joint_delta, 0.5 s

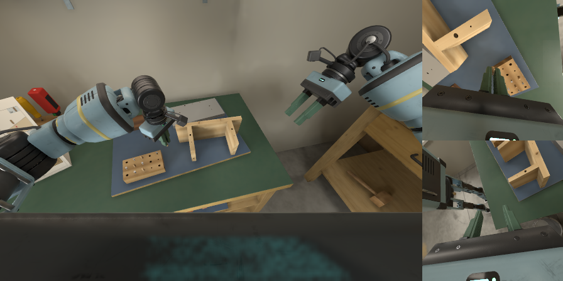R joints 76 48 -49 87 -69 103 -50, 450 -246 274, -24 56 -79, 97 11 -22, 45. L joints 75 34 -68 101 68 -100 -58, 464 165 142, 7 2 -100, -87 48 -5, 6. Torso joints 512. Base. Head 0 50. Camera 96 0 583, 64 0 -77, 0 -100 0

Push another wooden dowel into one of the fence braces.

R501500500501500500501500 L558361458397454512488494 B500500500
